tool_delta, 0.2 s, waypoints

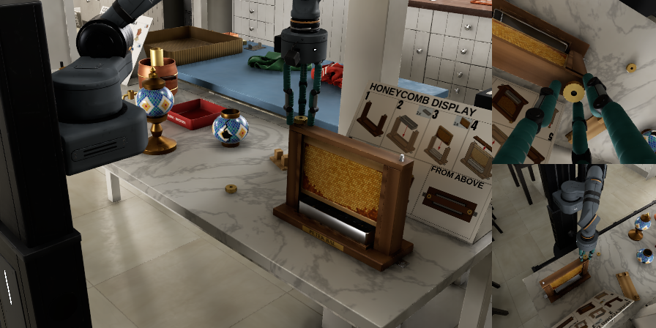R 130 437 1214, 1 100 0, -93 1 -36, 39. Base. Camera 1424, 0 42 91, 100 -1 0

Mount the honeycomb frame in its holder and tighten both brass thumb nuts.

R500500499500500499500 B500500500
